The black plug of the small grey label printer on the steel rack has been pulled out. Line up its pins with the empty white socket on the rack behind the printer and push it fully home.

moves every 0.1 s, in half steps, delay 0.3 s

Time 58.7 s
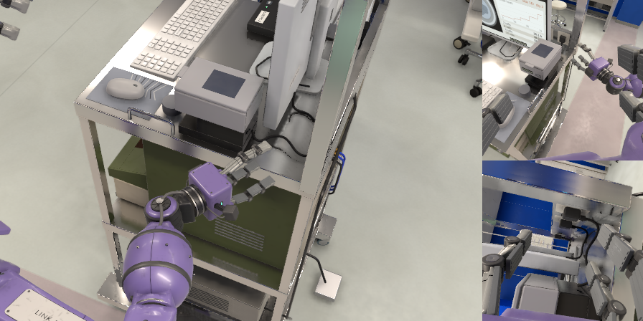C551 R529732441579500561500600500080e474716320 L417658465589545500514472405128e340678531

hold
hold
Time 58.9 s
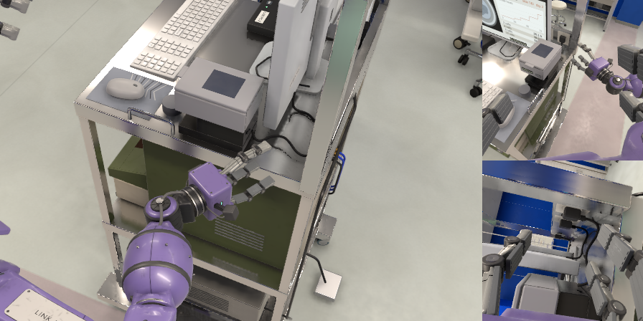C551 R529732441579500561500600500080e474716320 L417658465589545500514472405128e340678531

done
